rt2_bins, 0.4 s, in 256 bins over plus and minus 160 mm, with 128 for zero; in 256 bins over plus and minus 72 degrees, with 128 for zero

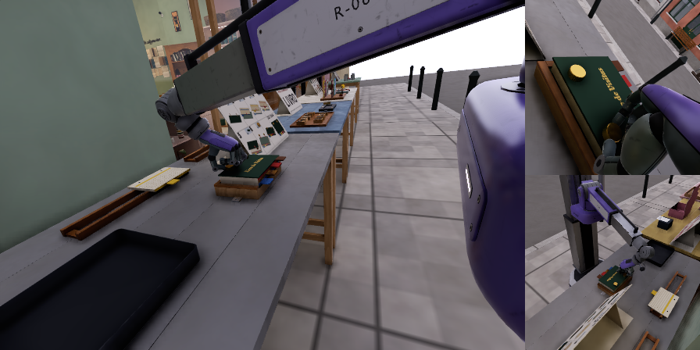R 645 -147 861, 0 1 -100, -76 -65 -1, 8, tips 18 27 103, 18 64 105, 6 36 86, -8 31 77, -18 32 69. Base. Camera 176 306 1107, 57 -73 -39, -81 -57 -12

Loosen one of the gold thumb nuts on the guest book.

0 128 126 128 128 128 212 255 128 133 127 129 123 126 128 127 124 128 127 125 129 127 124 128 128 128
